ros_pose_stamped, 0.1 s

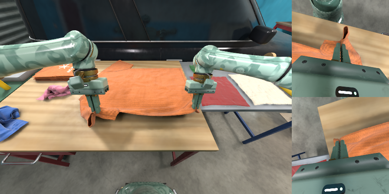R 468 -234 876, -42 0 -91, 1 100 -1, 3. L 408 191 936, -40 0 -92, 0 100 0, 4. Base. Head 0 49. Camera 198 0 1249, 66 0 -75, 0 -100 0
right_pose: {position: {x: 0.4681, y: -0.2336, z: 0.8763}, orientation: {x: -0.003, y: -0.976, z: 0.002, w: 0.218}}
right_gripper: {position: 0.0034}
left_pose: {position: {x: 0.4076, y: 0.1914, z: 0.9362}, orientation: {x: 0.000, y: -0.979, z: 0.001, w: 0.203}}
left_gripper: {position: 0.0040}
base: {forward: 0.0000, left: 0.0000, turn_left: 0.000}
head: {pan: 0.000, tilt: 0.850}

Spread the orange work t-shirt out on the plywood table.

right_pose: {position: {x: 0.4597, y: -0.2326, z: 0.8697}, orientation: {x: -0.003, y: -0.976, z: 0.000, w: 0.220}}
right_gripper: {position: 0.0000}
left_pose: {position: {x: 0.3886, y: 0.1914, z: 0.9215}, orientation: {x: 0.000, y: -0.975, z: 0.001, w: 0.220}}
left_gripper: {position: 0.0059}
base: {forward: 0.0002, left: 0.0000, turn_left: 0.000}
head: {pan: 0.000, tilt: 0.848}
